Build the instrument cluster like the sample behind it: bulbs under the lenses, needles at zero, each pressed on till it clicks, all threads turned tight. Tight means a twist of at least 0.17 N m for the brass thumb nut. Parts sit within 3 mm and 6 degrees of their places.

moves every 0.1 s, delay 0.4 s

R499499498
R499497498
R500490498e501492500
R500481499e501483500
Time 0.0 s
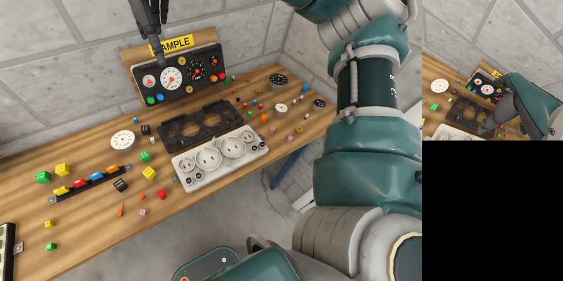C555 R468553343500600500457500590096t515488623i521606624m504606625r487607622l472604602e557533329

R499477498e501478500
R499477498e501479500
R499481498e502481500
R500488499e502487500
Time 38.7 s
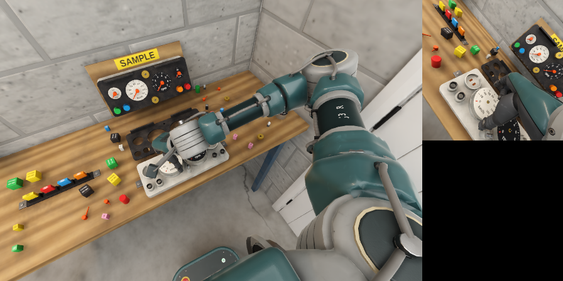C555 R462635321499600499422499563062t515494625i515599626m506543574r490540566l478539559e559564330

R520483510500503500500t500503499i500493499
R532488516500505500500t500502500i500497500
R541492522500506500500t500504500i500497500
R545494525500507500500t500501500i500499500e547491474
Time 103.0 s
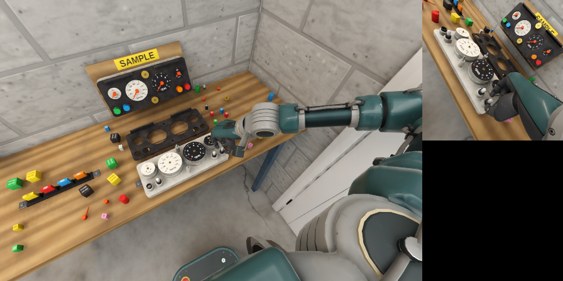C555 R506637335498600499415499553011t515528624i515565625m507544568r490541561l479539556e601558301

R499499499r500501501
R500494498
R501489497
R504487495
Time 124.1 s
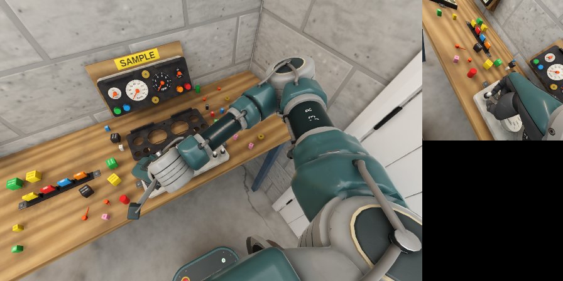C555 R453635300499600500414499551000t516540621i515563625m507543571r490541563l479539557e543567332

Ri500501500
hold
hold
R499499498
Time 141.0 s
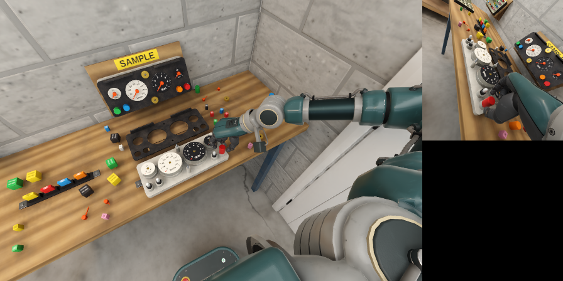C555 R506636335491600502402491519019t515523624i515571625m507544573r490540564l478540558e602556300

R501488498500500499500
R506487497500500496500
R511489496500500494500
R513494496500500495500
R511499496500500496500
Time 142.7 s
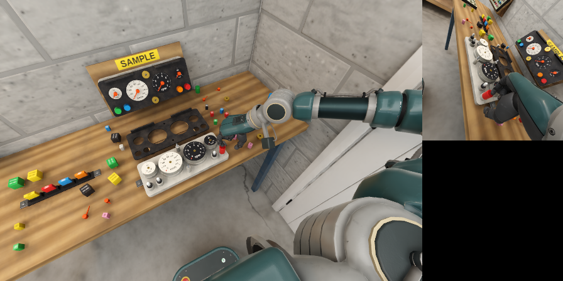C555 R513633336496600503402496518019t515523624i515571625m506543574r490540566l479540560e606556296

R502510499
R500502501499501496500
R498493505499502497500i500500502
R497485517499504498500
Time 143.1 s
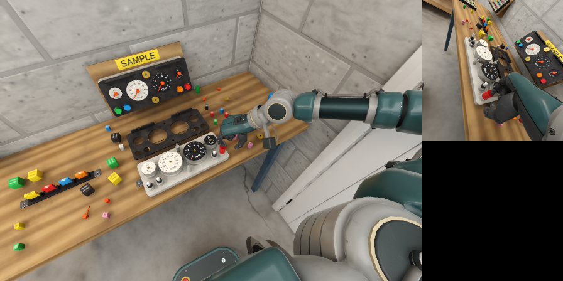C555 R513632336496600502402496519019t515523624i515571625m506543574r490540566l479540560e606556296

R497480527500507498500i500499500
R499486537500509499500i500499499
R500494543500510499500
R501505545500510500500
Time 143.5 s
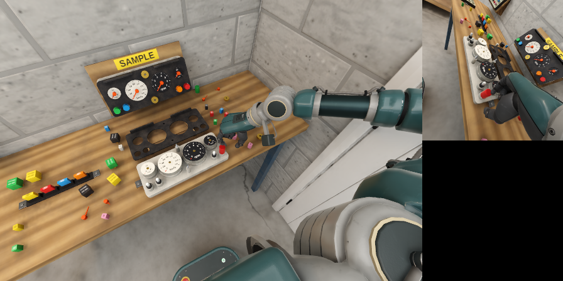C555 R512629338498600501402498522020t515522624i515572627m506543574r490540566l479540560e605555296

R501515540500509500500e484498521
R501522530501507500500e485500518
R501524520501505500500e488502515
R501519509501503500500
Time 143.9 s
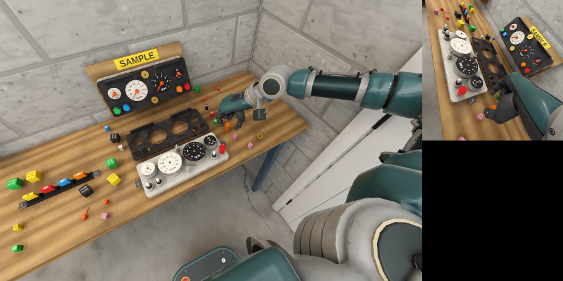C555 R512627356499600500406499535020t515522624i515571626m506543574r490540566l479540560e600554303

R500511503
hold
hold
hold
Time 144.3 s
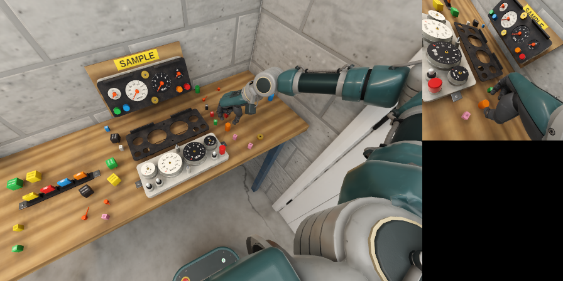C555 R513636366499600500410499543020t515522624i515571626m506543575r490540566l479540560e594554309

R500502498
R500505498500501499500
R500509498
R499512498
R500511498
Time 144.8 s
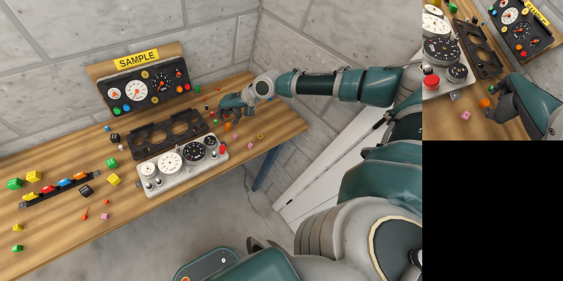C555 R513637367499600501410499543020t515522624i515571626m506543575r490540566l479540560e594555310

R500508498
hold
hold
hold
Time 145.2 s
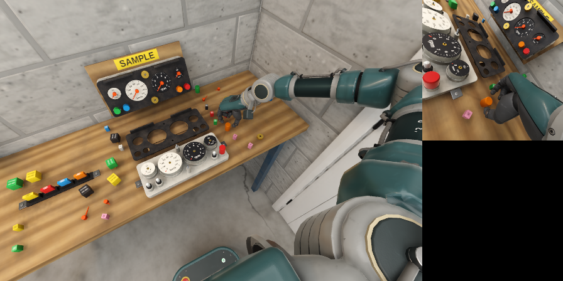C555 R513642366500600500410500543020t515522624i515571626m506543575r490540566l479540560e593556311

Rt500505500i500494500
hold
Rt500505500i500493500
Rt500504500i500493500
Rt500504500i500493500
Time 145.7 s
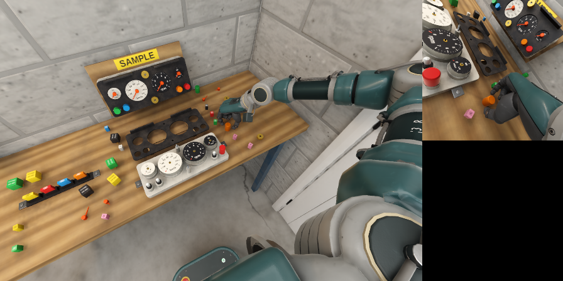C555 R513643366500600501410499543020t515522624i515571626m506543574r490540566l479540560e592556311

Rt501500500i500497499
Rt501505499i501494498m500500499
Rt501510497i502491497m500500497r500501498l500500498
Rt501513496i502489496r500500497
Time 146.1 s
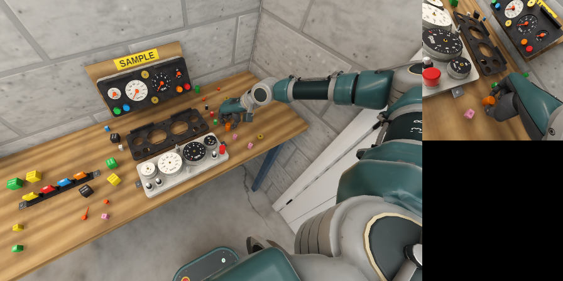C555 R513643366500600501410500543010t515528625i515563626m506543574r490540566l479540560e592556311

Rt500512497m500500497r500500497l501500497
R499497498t500512497i502488496m500500497r500500497
R499493498m500500497r500500497l501500498
R498484495m500500497r500500497l500500498
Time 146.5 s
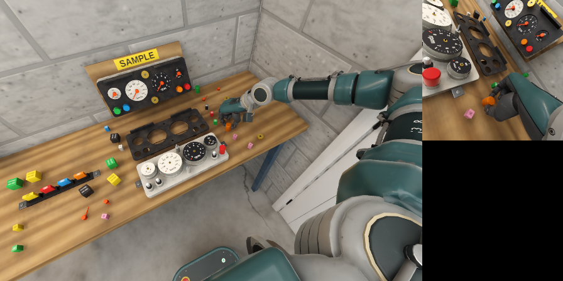C555 R513643366500600501410500543008t516529624i516561626m506543573r490540564l479540558e592556311

R496473491
R494464485m500500497r500501497l500500498
R491460478
R489465471t501512497m500500497l500501498
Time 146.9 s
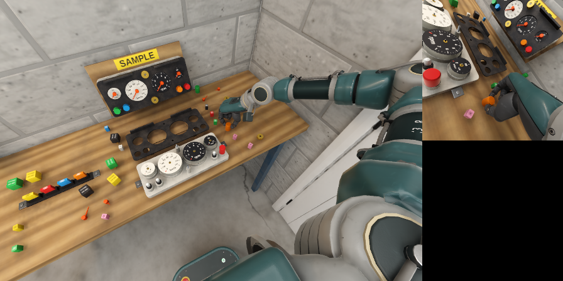C555 R513640366500600500410500543008t515529624i516561625m507544568r490540560l479540555e593556310

R487475464500501501500
R485487458m500501498r500501499l500501498
R483498454499501500500
R484508456
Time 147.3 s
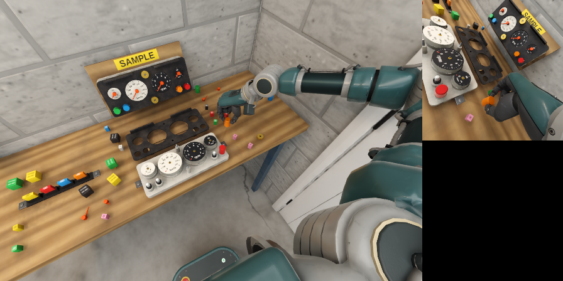C555 R510626359500600501410499543008t515529624i516561625m507544566r490540558l479540553e599553304

R486514463i501488497m500501499r499501499l500501499e500501501
R490514473499500501500e499501503
R494511484e499502502
R497507492e500502501
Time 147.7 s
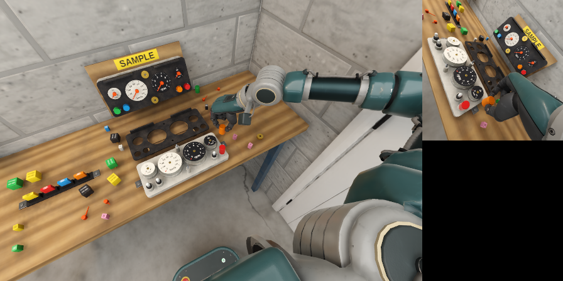C555 R504622341499600500411499545008t515529624i516561625m507545563r490541557l478541551e601554301

hold
hold
hold
R498500499
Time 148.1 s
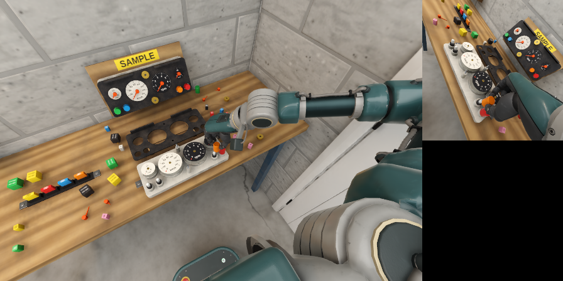C555 R501628331499600499411499545009t515529624i516561626m507545563r490542556l478542550e600554303

R497501499
R495504498
R495506498
R497508498
R499510499
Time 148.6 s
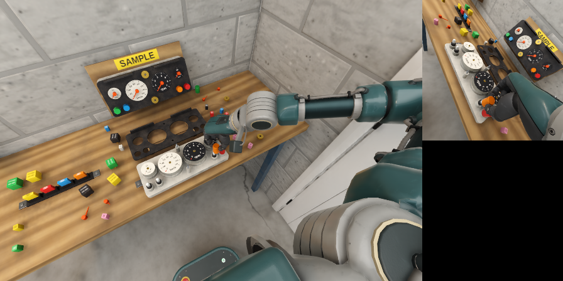C555 R500628331498600499411499545009t515529624i516561626m507545562r490542556l478542550e600554303

R499508499
R499505498
R500502498
hold
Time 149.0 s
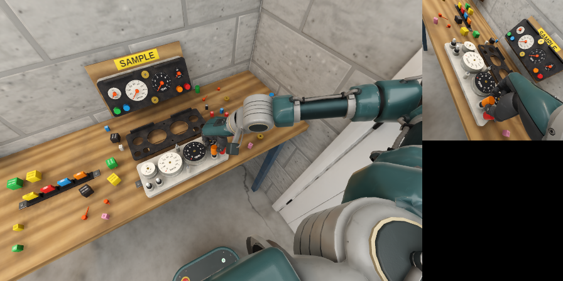C555 R499631331499600499411499545009t515529624i516561626m507545562r490542556l478542550e598555305

R499500499
hold
hold
hold
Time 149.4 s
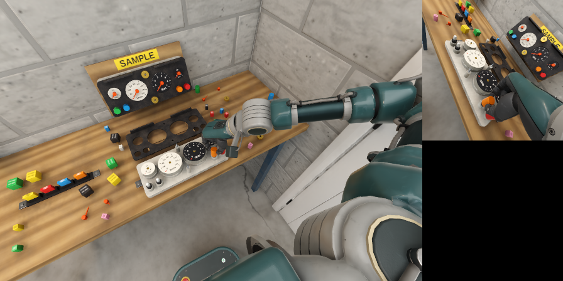C555 R499633331498600499411499545009t515529624i516561626m507545562r490542556l478542550e598555306

R500500499
R500502499
R500503499
R499504499
R499504498
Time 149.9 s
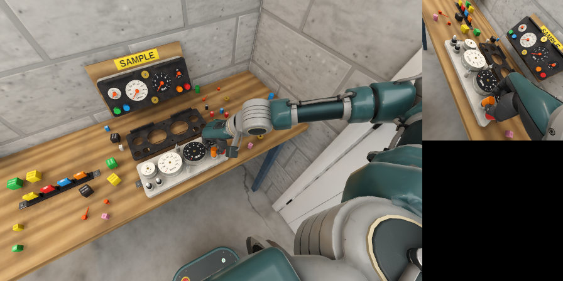C555 R499633331498600499411499545009t515529624i516561626m507545562r490542556l478542550e598556306

R499503498
R499502499
hold
hold
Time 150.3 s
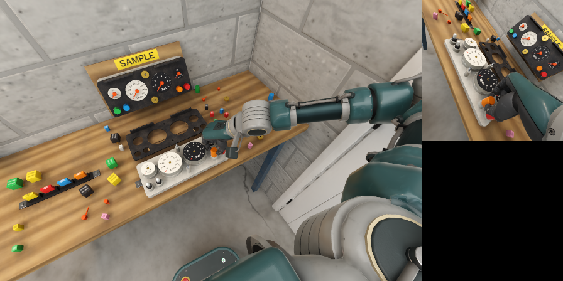C555 R499635331498600499411499545009t515529624i516561626m507545562r490542556l478542550e597556306

Rt501508498i501491497r500501500
Rt500503499i500497499
Rt500499500i500501500r500499500
Ri500502500r500499500
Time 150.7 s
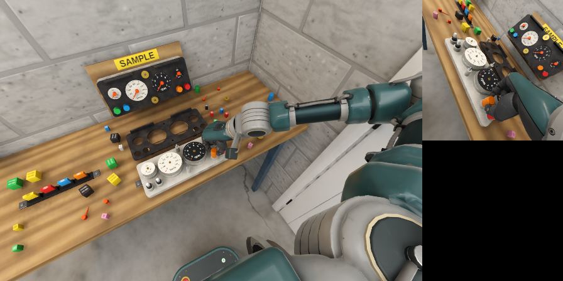C555 R499636331498600499411499545009t515529624i516561626m507545562r490542556l478542550e597556307

Rt500499500i500502500
Rt500498500i500503500
Rt500495500i500507500m500500502r500500501l500499501
Rt500493500i500508500m500498506r500499504l501497503
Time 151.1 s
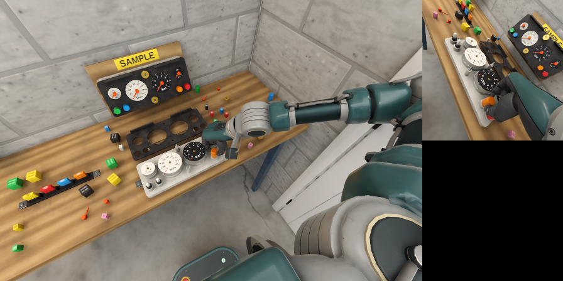C555 R499636331498600499411499545012t515527624i515562626m507545563r490542556l478542550e597556307

Rt500496500m500499504l500499504
R500500498t500501500m500500506r500499507l501498504
Rt500502500m500500506l501499505
Rr500500504
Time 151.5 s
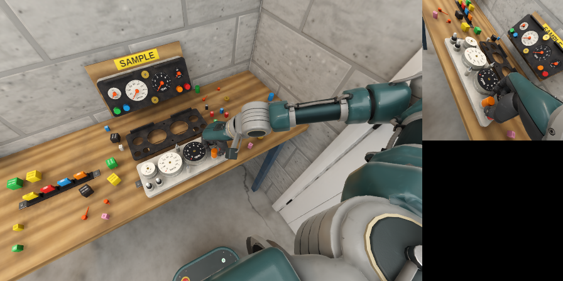C555 R499636331498600499411499545019t515522624i515569626m507545565r490541557l478540552e597556306

Rm499499503r500500502l500501503
Rr500500502l500500502
Rm500500501
R499498499
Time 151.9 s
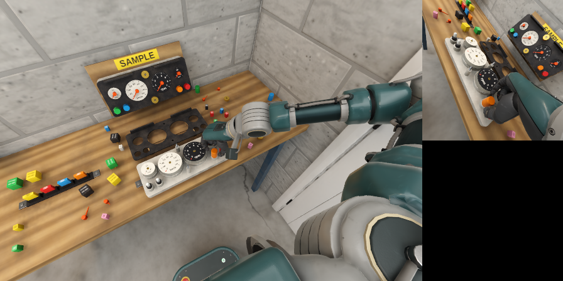C555 R499636331498600499411499545020t515523624i515571626m507544572r490540564l479539558e597556306

R500493498
R501488497
R506487495501500500500
R510489492
R512493491
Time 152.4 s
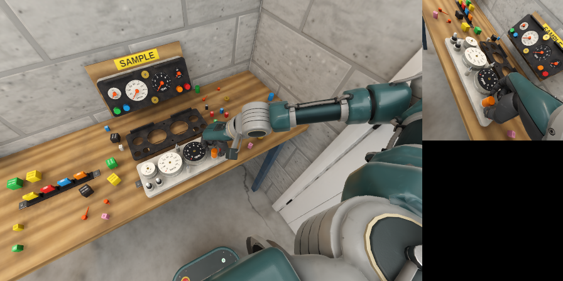C555 R499635331498600499411499545020t515523624i516571626m506543574r490540566l478539560e597556306

R510498492501500499500
R506502495
R501504498
R500505499
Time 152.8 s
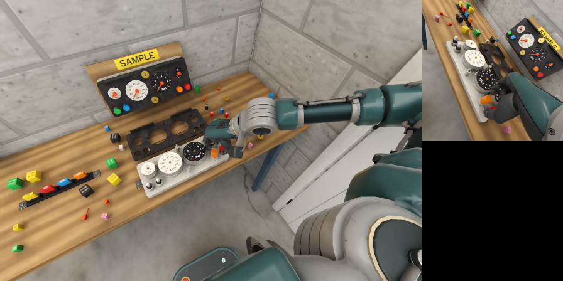C555 R503630329498600500411498545020t515523624i516571626m506543574r490540566l478539560e602555300

R501506499
R503509499
R505513499i499500500
R506515500
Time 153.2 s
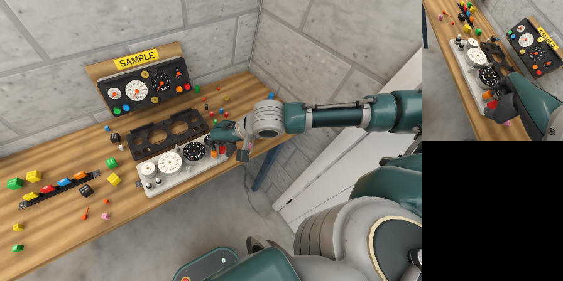C555 R505631328499600501411499545020t515523624i516571626m506543574r490540566l478539560e603556299

R506516500
R506516500
hold
Ri500499500
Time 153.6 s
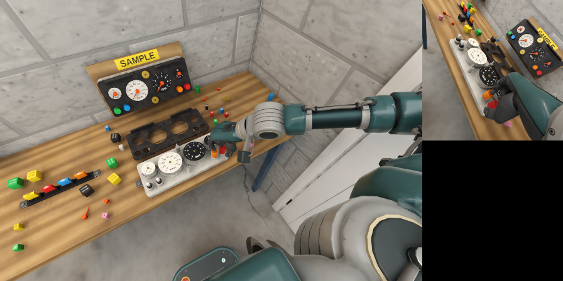C555 R505632329496600502410496544019t515523624i515571625m506544574r490540566l478539560e604556299

hold
Rt500501500i500499501
R503512500t500507499i500494500m500500499r500500499l500501499
R502508500t501516497i501486498m500500497r500500497l501500497
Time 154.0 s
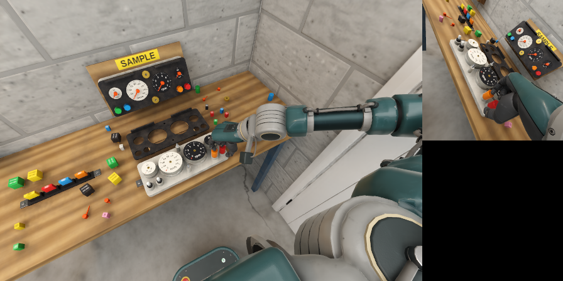C555 R505632329495600503410494544020t515523624i515572625m506544574r490540566l478539560e605556298

R500500500t502521494i503479495m500500497l501501497
R501491501t500492501i500500501m500500502r500500501l500500501
R503483507500502498500m500500502l500500502
R509482514501504498500m500500502
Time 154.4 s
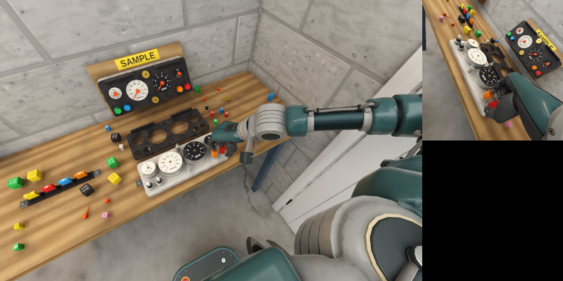C555 R505632329496600502410495544012t515530623i515571625m506544573r490540565l479539558e604556298

R518487525502505498500l500500501
R525491535503506498500
R529494539503507498500
R530496540503508498500
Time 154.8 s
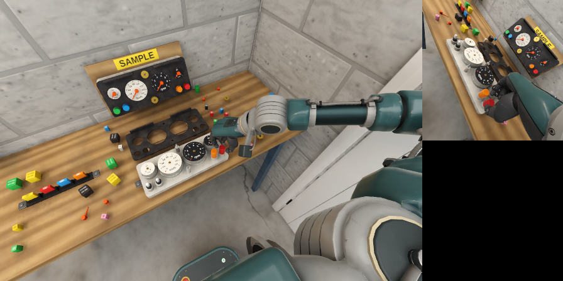C555 R508627332500600502412499547018t515524624i515570626m507544574r490540566l479539559e605555296

R529497540503508498500
R529498540503507498500
R530499540503507497500
R530500540503508497500
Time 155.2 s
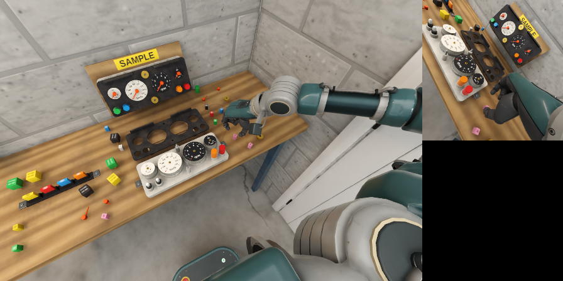C555 R520624349503600506417499556020t515522624i515571626m507543574r490540566l478539560e607555292

R529500540503508497500
R529499540504507497500
R530501540504507497500
R530503540503507497500
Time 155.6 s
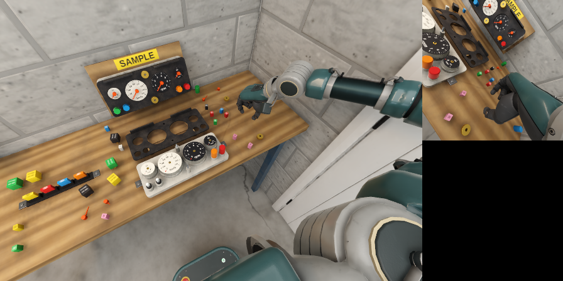C555 R535624370507599509425499566020t515522624i515571626m507543574r490540566l478539560e607555293

R529505540503508497500
R528509539503508497500
R527514538503507497500
R526518536503506497500
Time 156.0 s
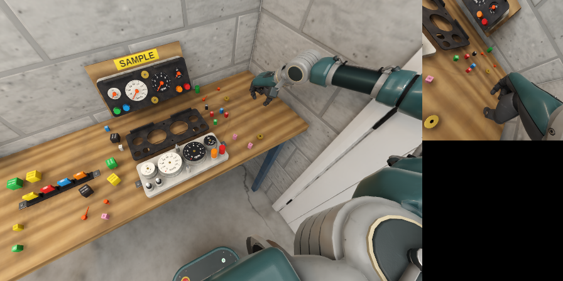C555 R546625386512599512432499573020t515522624i515571626m507543574r490540566l478539560e604555298

R522520529502505497500
R516519521502504498500
R509514511e485494516
R503508503501501499500
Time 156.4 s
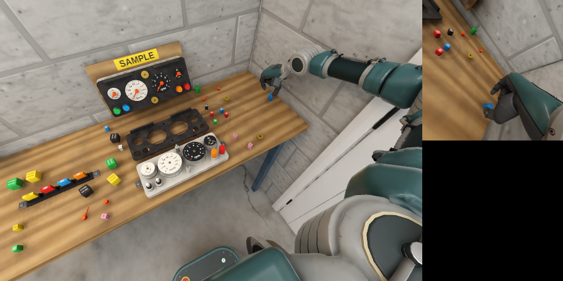C555 R559631404517598514440499580020t515522624i515571626m507543574r490540566l478539560e597557306

R500501500
hold
hold
R499499498
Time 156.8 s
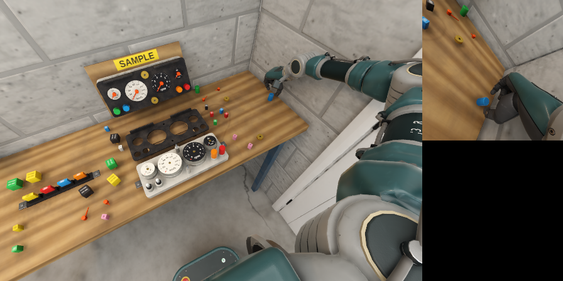C555 R564638411519597515443499582020t515522624i515571626m507543574r490540566l478539560e591556312

R499499498
R499501498
R499504498
R500508498
R500510498
R499509497
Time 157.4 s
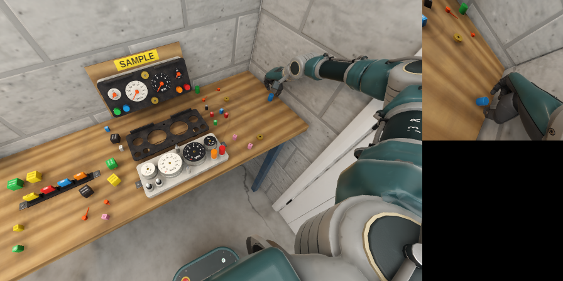C555 R564639411520597514443499582020t515522624i515571626m507543574r490540566l478539560e591557312

R498505498
R499502498
hold
hold
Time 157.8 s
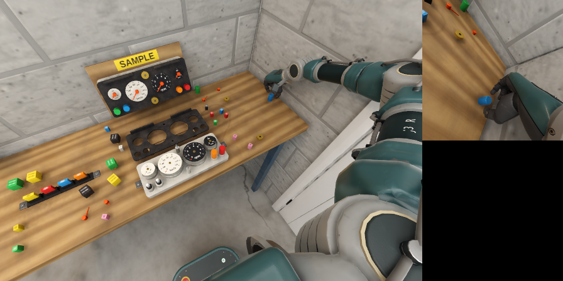C555 R564643410520597514443499582020t515522624i515571626m507543574r490540566l478539560e590558313

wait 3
R498498497
R498497497
hold
hold
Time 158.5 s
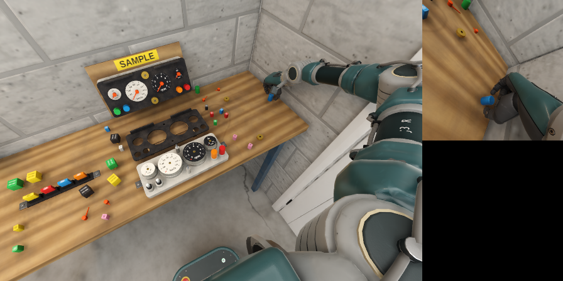C555 R564644411520597514443499582020t515522624i515571626m507543574r490540566l478539560e589559313

hold
Rt500505500i500494500
hold
Rt500505500i500494500
Rt499504500i500494500
Rt499504500i500494500
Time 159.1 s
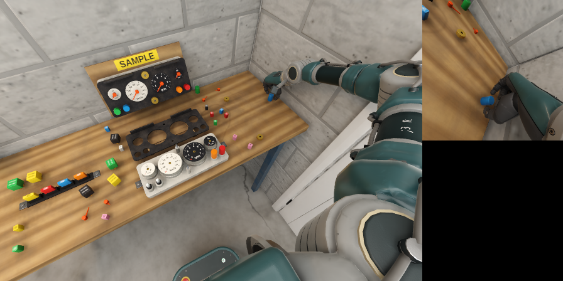C555 R564644410520597514443499582020t515522624i515571626m507543574r490540566l478539560e590559313

Rt500504500i501493500
Rt501503499i501496498
Rt501507498i501492497m500500498r500500498l501500498
Rt501512497i501489496m500500497r500500497
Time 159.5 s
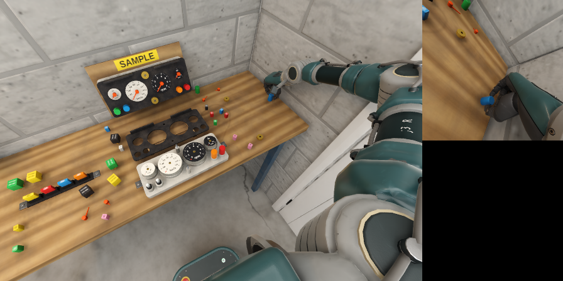C555 R564644410520597514443499582010t515528624i515563626m507543574r490540566l478539560e590559313

Rt501512497m500500497r500500497l501500497
R498497497t501512497i502489497m500500497r500500497
R497493496m500500497r500500497l501500498
R492486491m500500497r500500497l501500498
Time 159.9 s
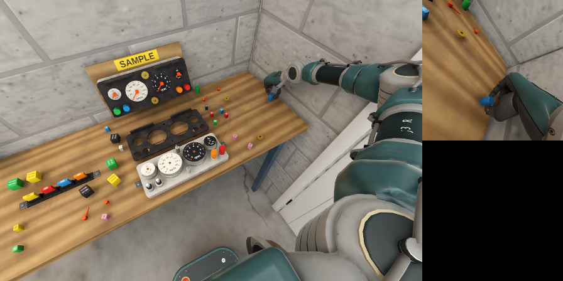C555 R564644410520597514443499582009t515529624i516561625m507544573r490540565l479539558e590559313

R484479483500499500500
R475474474500497500500m500500497r500501497l500500498
R467474467500496500500
R462476464500496500500t502512497m500500497r500501498l500501498
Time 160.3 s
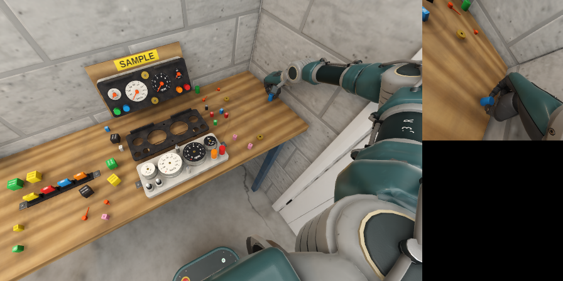C555 R563642410520597514443499582008t515529624i516561626m507544569r490540561l479539556e591557312

R461479463500496500500
R461482462499496500500m500501498r500501498
R460487461499495500500m500501498l500501499
R459490461500495500500
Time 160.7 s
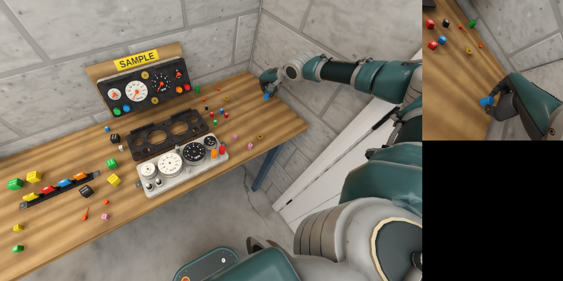C555 R552631399519597516439499579008t515529624i516561626m507544566r490541558l479539553e598554305

R459494460500495500500r499501499
R459496460499495500500
R459499460499495500500
R459500460500496500500
